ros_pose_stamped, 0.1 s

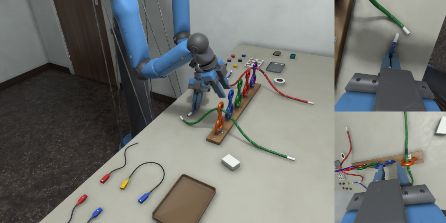R 499 -175 944, 34 32 -88, 0 -94 -34, 36. L 338 -98 783, 4 -43 -90, -99 -12 2, 8. Base. Camera 811 -990 1442, -48 67 -56, 83 55 -6
right_pose: {position: {x: 0.4987, y: -0.1747, z: 0.9437}, orientation: {x: -0.970, y: 0.031, z: -0.172, w: 0.171}}
right_gripper: {position: 0.0362}
left_pose: {position: {x: 0.3376, y: -0.0981, z: 0.7831}, orientation: {x: 0.731, y: -0.645, z: 0.162, w: 0.154}}
left_gripper: {position: 0.0080}
base: {forward: 0.0000, left: 0.0000, turn_left: 0.000}

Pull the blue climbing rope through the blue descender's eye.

right_pose: {position: {x: 0.4984, y: -0.1745, z: 0.9439}, orientation: {x: -0.970, y: 0.031, z: -0.172, w: 0.171}}
left_pose: {position: {x: 0.3416, y: -0.0983, z: 0.8046}, orientation: {x: 0.800, y: -0.550, z: 0.184, w: 0.155}}
left_gripper: {position: 0.0000}
base: {forward: 0.0000, left: -0.0001, turn_left: 0.000}
